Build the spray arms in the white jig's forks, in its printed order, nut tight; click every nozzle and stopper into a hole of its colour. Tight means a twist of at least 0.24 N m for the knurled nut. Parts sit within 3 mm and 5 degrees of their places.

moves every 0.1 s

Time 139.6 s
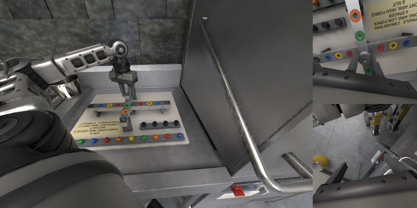C538 R582530218500600500424500565110e607509159 L466571361500600500407500536033e408529321 E540538

hold
L500500500500500500500
hold
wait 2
L500500501500476500511
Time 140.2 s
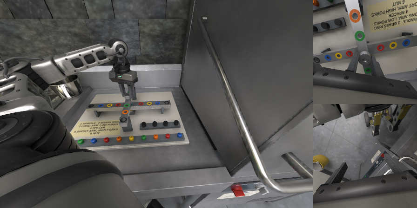C538 R582530218500600500424500565110e606509159 L466571361500600500405500531036e408529321 E540538

L500501501500453500500
L501501501500446500500
L501500500500446500500
L500500500500446500500
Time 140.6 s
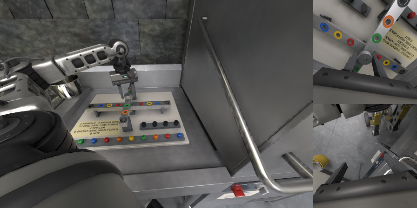C538 R582530218500600500424500565110e606509159 L466571362500600500412500453044e408529321 E540538

L500500500500446500500
L500500500500446499500
L500500500500446499500
L500500500500446500500
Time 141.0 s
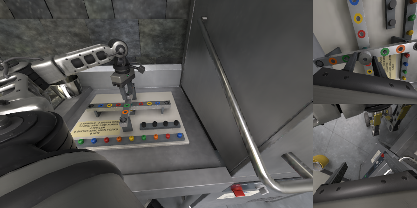C538 R582530218500600500424500565110e607509159 L466571362500600500475500403044e408529321 E540538

L500500500500446500500
L500500500500446500500
L500500500499446500500
L500500500499446500500
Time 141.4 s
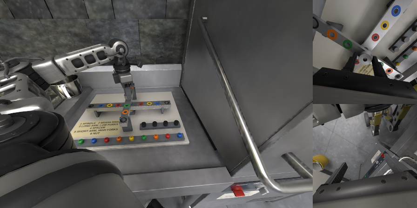C538 R582530218500600500424500565110e607509159 L466571362500600500553500416044e408529321 E540538

L500500500500446500500
L500500500500446500500
L500500500500446500500
L500500500500446500500
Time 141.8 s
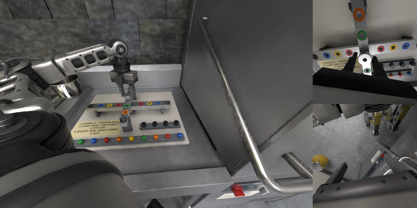C538 R582530218500600500424500565110e607509159 L466571362500600500598500481044e408529321 E540538

L500500500500446500500
L500500500500446500500
L500500500500446500500
L500500500500446500500
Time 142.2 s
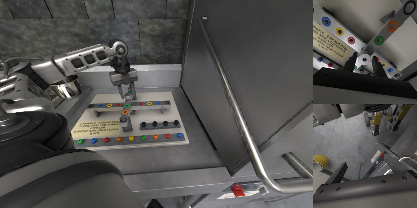C538 R582530218500600500424500565110e607509159 L466571362500600500581500559044e408529321 E540538

L500500500499446500500
L500500500499446500500
L500500500500454500488
L500500500500492500500
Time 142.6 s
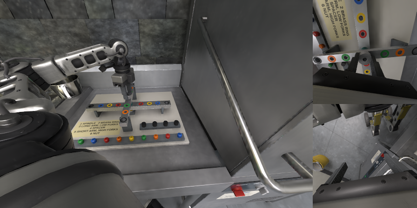C538 R582530218500600500424500565110e607509159 L466571361500600500525500597033e408529321 E540538

L500500500500532500500
L500500500500550500497
L500500500500554500500
L500500500500555500500
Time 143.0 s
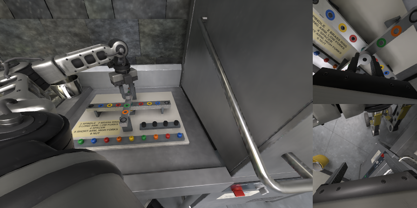C538 R582530218500600500424500565110e607509159 L466571361500600500584500554033e408529321 E540538

L500500500500554500500
L500500500500554500500
L500500500501554500500
L500500500501554500500
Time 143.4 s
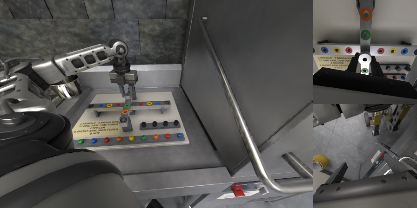C538 R582530218500600500424500565110e607509159 L466571361500600500597500476033e408529321 E540538

L500500500500554500500
L500500500500554500500
L500500500500554500500
L500500500500554500500
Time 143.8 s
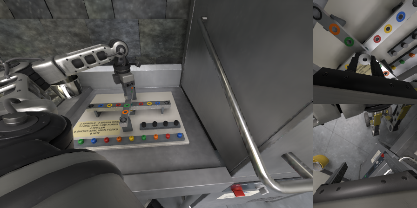C538 R582530218500600500424500565110e607509159 L466571361500600500549500413033e408529321 E540538

L500500500500554500500
L500500500500555500500
L500500500500555500500
L500500500500554500500
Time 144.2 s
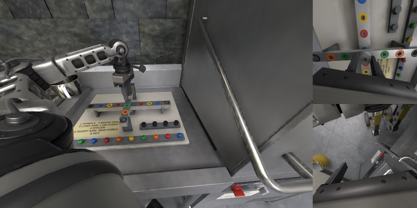C538 R582530218500600500424500565110e607509159 L466571361500600500469500405033e408529321 E540538

L500500501500554500500
L500500501500554500500
L500500500500554500500
L500500500500554500500
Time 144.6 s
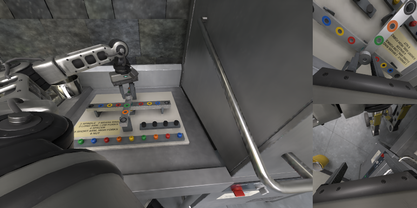C538 R582530218500600500424500565110e607509159 L466571361500600500409500458033e408529321 E540538

L500500500500554499500
L500500501500554499500
L500500501500550500500
L500500500501531500500
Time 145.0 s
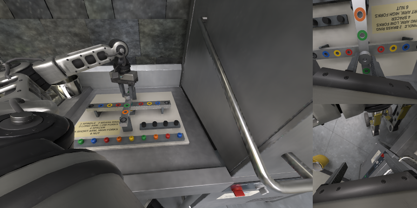C538 R582530218500600500424500565110e607509159 L466571361500600499405500531033e408529321 E540538

L500500500501511500500
L500500501500502500500
hold
hold
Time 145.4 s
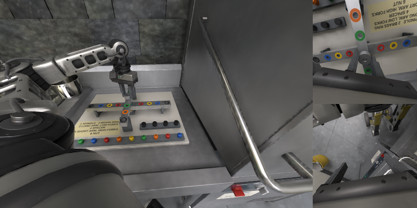C538 R582530218500600500424500565110e607509159 L466571361500600500406500535033e408529321 E540538

L500500500500477500511
L500500500500454500500
L500500500500447500500
L500500500500446500500
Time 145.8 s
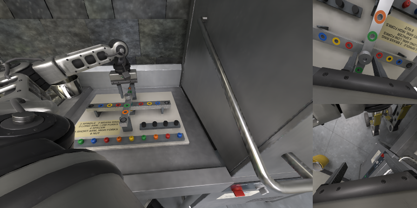C538 R582530218500600500424500565110e607509159 L466571361500600500404500472044e408529321 E540538

L500500500500446500500
L500500500500446500500
L500500500500446500500
L500500500500446500500
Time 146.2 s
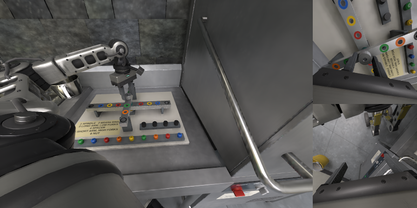C538 R582530218500600500424500565110e607509159 L466571361500600500455500411044e408529321 E540538

L500500500500446500500
L500500500500446500500
L500500500500446500500
L500500500500446500500
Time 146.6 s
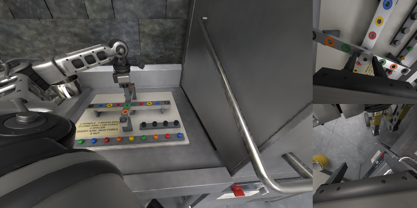C538 R582530218500600500424500565110e607509159 L466571362500600500535500406044e408529321 E540538

L500500500500446500500
L500500500500446500500
L500500500500446500500
L500500500500446500500
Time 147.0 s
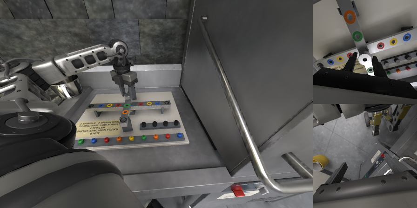C538 R582530218500600500424500565110e607509159 L466571362500600500592500462044e408529321 E540538

L500500500500446500500
L500500500500446500500
L500500500500446500500
L500500500499446500500
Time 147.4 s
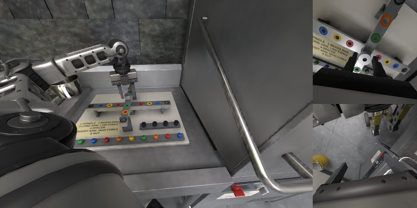C538 R582530218500600500424500565110e607509159 L466571362500600500591500541044e408529321 E540538

L500500500499446500500
L500500500500446500500
L500500500500446500500
L500500500500454500487
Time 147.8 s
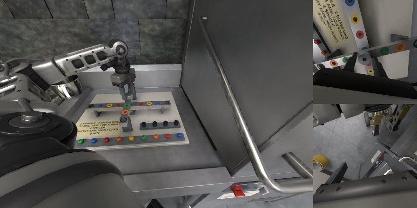C538 R582530218500600500424500565110e607509159 L466571362500600500533500594044e408529321 E540538

L500501500500492500500
L500501500500532500500
L500501500500550500500
L500501500500554500500
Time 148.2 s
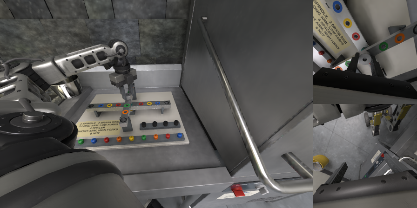C538 R582530218500600500424500565110e607509159 L466571361500600500571500571033e408529321 E540538

L500501500500555500500
L500501500500554500500
L500501500500554500500
L500501500500554500500
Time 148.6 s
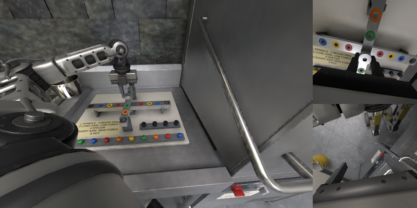C538 R582530218500600500424500565110e606509159 L466571361500600500600500496033e408530321 E540538

L500501500500554500500
L500501500501554500500
L500501500501554500500
L500501500500554500500
